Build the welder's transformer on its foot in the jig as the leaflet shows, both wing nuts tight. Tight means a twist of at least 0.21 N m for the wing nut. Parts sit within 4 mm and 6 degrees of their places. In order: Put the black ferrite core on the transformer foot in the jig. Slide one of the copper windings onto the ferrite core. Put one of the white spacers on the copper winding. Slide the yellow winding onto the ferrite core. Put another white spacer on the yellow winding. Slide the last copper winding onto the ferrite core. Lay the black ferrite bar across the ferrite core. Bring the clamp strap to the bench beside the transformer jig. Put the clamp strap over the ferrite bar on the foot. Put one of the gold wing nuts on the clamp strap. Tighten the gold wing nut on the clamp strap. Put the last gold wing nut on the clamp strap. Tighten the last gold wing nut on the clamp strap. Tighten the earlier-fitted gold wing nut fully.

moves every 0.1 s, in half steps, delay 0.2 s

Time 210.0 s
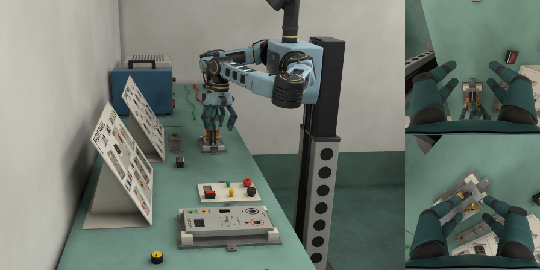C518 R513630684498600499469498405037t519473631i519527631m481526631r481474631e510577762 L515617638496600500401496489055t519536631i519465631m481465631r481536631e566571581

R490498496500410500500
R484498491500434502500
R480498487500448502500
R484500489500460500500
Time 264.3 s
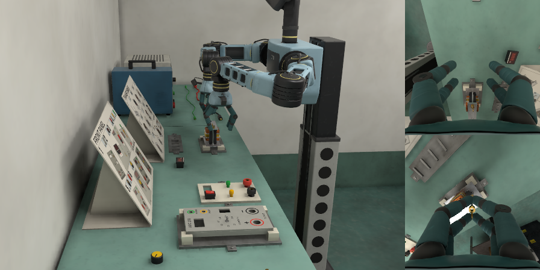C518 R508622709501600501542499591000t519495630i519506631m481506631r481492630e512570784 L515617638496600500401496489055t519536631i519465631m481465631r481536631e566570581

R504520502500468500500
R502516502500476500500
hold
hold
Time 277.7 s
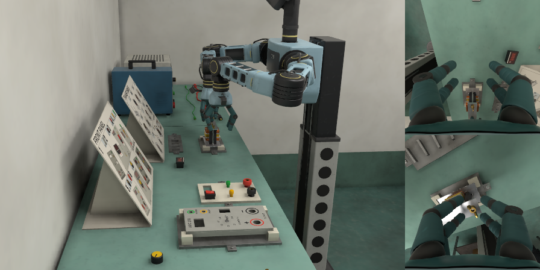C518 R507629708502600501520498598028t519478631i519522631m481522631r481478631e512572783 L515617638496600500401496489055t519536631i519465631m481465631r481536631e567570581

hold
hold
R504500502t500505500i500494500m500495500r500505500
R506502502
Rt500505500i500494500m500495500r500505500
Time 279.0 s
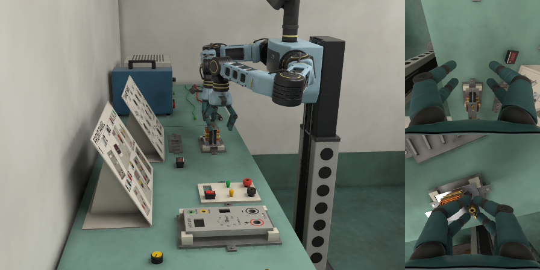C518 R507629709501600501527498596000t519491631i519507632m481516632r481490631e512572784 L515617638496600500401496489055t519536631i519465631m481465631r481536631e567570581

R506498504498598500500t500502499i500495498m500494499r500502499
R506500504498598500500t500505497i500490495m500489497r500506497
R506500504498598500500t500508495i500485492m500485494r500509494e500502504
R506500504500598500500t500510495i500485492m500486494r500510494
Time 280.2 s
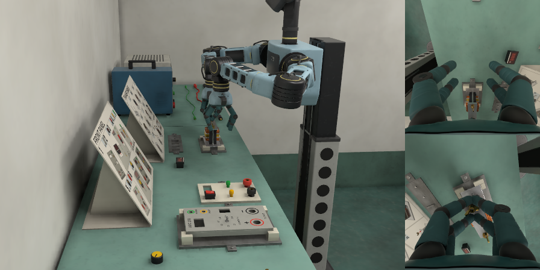C518 R511629709500600498588500452000t519494631i519505631m481509630r481498629e513576784 L515617638496600500401496489055t519536631i519465631m481465631r481536631e566571581

R506500500498600500500e502504498
R506500500498598500500
R506500500498598502500
R504502498500600502500
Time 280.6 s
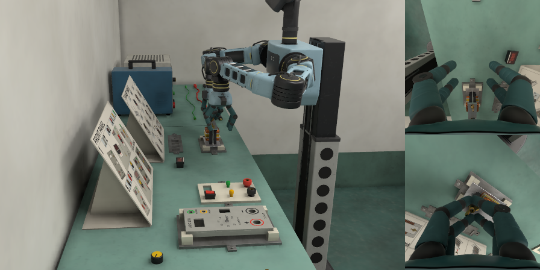C518 R512629708499600499552499415000t519494631i519505631m481509630r481498629e513577784 L515617638496600500401497489055t519536631i519465631m481465631r481536631e566570581

R504500498500600500500
R502500498498600500500
R502500498498598500500e500506496
R502500498498598500500
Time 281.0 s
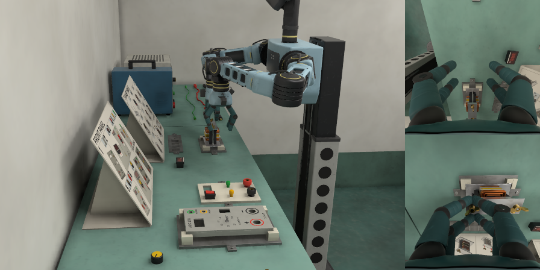C518 R512629706498600500489499401000t519494631i519505631m481509630r481498628e513579783 L515617638496600500401497489055t519536631i519465631m481465631r481536631e566570581

R502500498498598500500
R500500498500600500500
R500500498500600500500
R500500500500600500500
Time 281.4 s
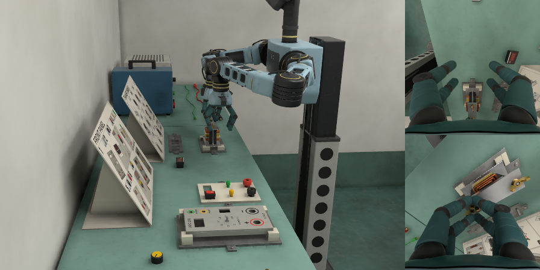C518 R511629705497600501436499424000t519494631i519505631m481509630r481498628e513580782 L515617638496600500401496489055t519536631i519465631m481465631r481536631e566570581

R500500500498598502500
R500500500498598502500e500506500
R498500500498598502500
R498500500498600500500
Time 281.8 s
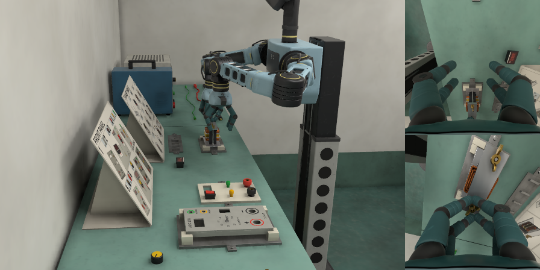C518 R509629704498600502406499465000t519494631i519505631m481509630r481498628e513582782 L515617638496600500401497489055t519536631i519465631m481465631r481536631e566570581

R498500500500600500500
R498500502500600500500
R498500502500598502500
R500500502498598502500
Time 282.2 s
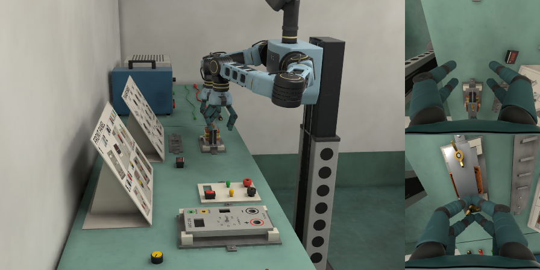C518 R508629705499600503403499524000t519494631i519505631m481509630r481498628e513583781 L515617638496600500401496489055t519536631i519465631m481465631r481536631e566570581

R500500502498598502500
R500500504500600500500e504508502
R500500504500596500500
R500500502500580500500
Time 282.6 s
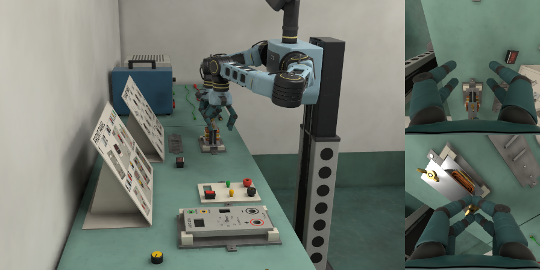C518 R507629706500600502432498573000t519494631i519505631m481510630r481498628e514586782 L515617638496600500401496489055t519536631i519465631m481465631r481536631e566570581

R500500502500558502500
R500500500500534502500
hold
hold
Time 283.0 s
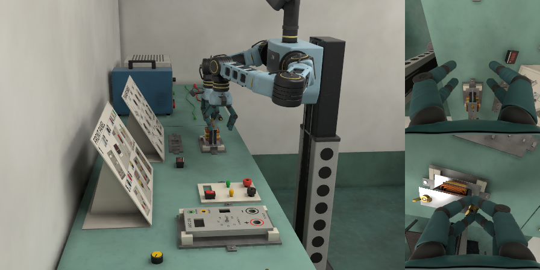C518 R507629707501600502471498596000t519494631i519505631m481509630r481498628e515587782 L516617638496600500401496489055t519536631i519465631m481465631r481536631e566570581

hold
hold
Rt500507497i500489494m500492497r500505498
Rt500498499i500500497m500500499r500495500
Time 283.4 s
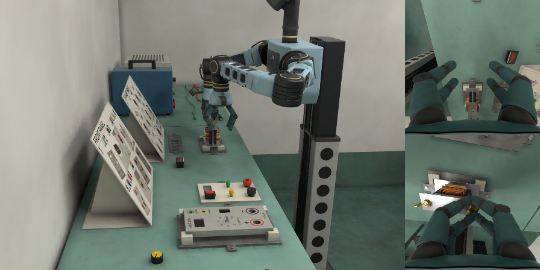C518 R507629707501600502475498597000t519494631i519505631m481510630r481498628e515587782 L515617638496600500401496489055t519536631i519465631m481465631r481536631e566570581

Rt500488500i500513499m500509500r500484502
Rt500485500i500517500m500512501r500480502
R502500500t500488501r500479503
Rr500483502
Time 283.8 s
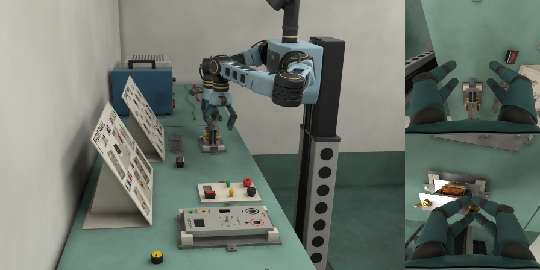C518 R506629707501600502475498597014t519484631i519514630m481516630r481489629e515587782 L515617638496600500401496489055t519536631i519465631m481465631r481536631e566570581

Rr500488501
Rr500498500
Rr500503500
Rr500505500
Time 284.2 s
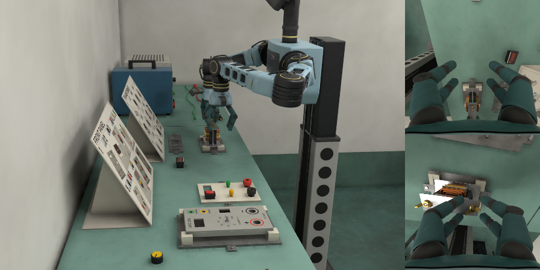C518 R506629707501600502474498597028t519478631i519522631m481522631r481473631e515587781 L515617638496600500401496489055t519536631i519465631m481465631r481536631e566570581

R502500502500488500500
R502500500500466500500
R504500500500438500500
R504498500500412500500
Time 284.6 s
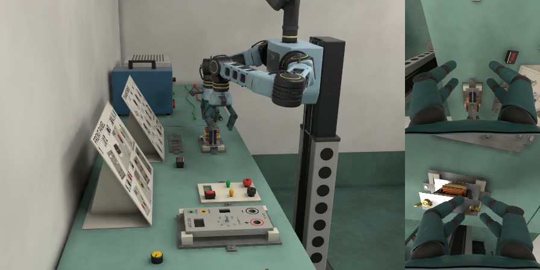C518 R506629707500600502468498595028t519478631i519522631m481522631r481478631e515587781 L515617638496600500401496489055t519536631i519465631m481465631r481536631e566570581

R506498500500394500500
R506498498500386498500e494482500
R506500498500384498500
R504498500500384500500
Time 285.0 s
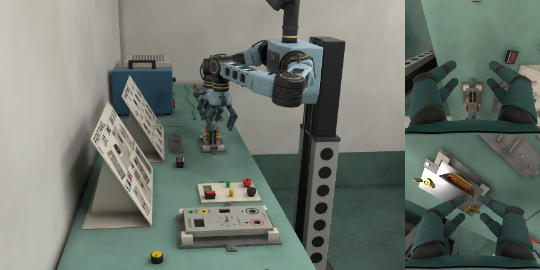C518 R507629706499600502422498562028t519478631i519522631m481522631r481478631e514585782 L515617638496600500401496489055t519536631i519465631m481465631r481536631e566570581

R506498500500384500500
R506498502500384500500
R506500502502384498500
R506500504502384500500e498484502
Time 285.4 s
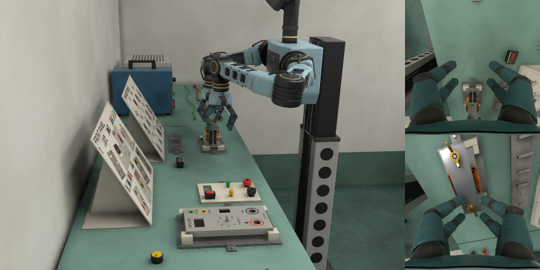C518 R509629705498600502401498489028t519478631i519522631m481522631r481478631e513582782 L515617638496600500401496489055t519536631i519465631m481465631r481536631e566570581

R506500504500384500500
R504500504500384500500
R504500506500384498500
R504500506502384498500
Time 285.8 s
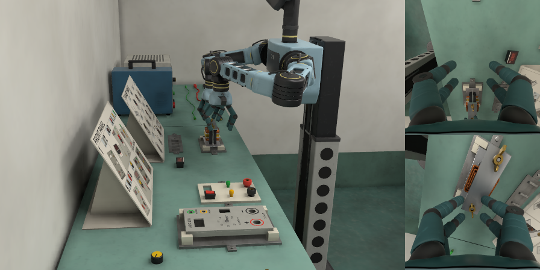C518 R510629705497600501431498428028t519478631i519522631m481522631r481478631e513580782 L515617638496600500401496489055t519536631i519465631m481465631r481536631e566570581

R504498506502384500500
R504498506500384500500
R504498506500384500500e498484506
R502500506500384500500
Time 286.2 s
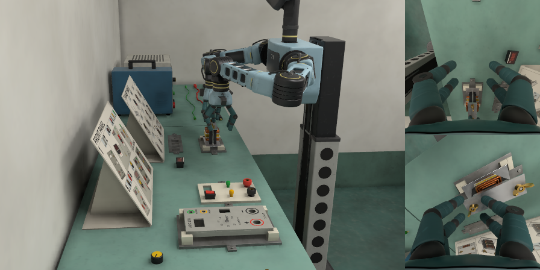C518 R511629706497600500484499401028t519478631i519522631m481522631r481478631e513579783 L515617638496600500401497489055t519536631i519465631m481465631r481536631e566570581

R500500506502384500500
R500498504502384500500
R500498504502384500500
R500498504500384500500
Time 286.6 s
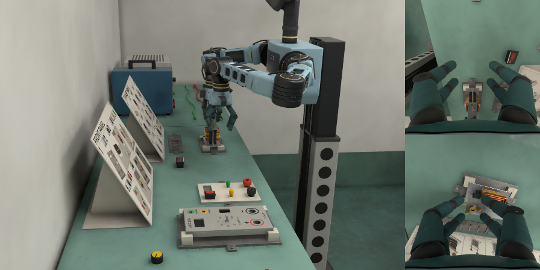C518 R511629708498600498551500414028t519478631i519522631m481522631r481478631e513577784 L515617638496600500401496489055t519536631i519465631m481465631r481536631e566570581

R498498504500384500500
R498500504502384500500e498486502
R498500504502384500500
R498500502502384500500
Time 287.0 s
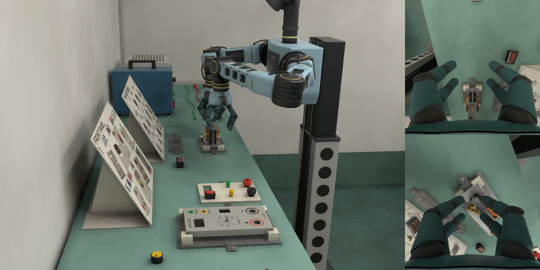C518 R510629709500600498594500466028t519478631i519522631m481522631r481478631e513575785 L515617638496600500401496489055t519536631i519465631m481465631r481536631e566570581

R498498502500384500500
R498500500500382500500
R498500500500396500500
R500500500500418500500
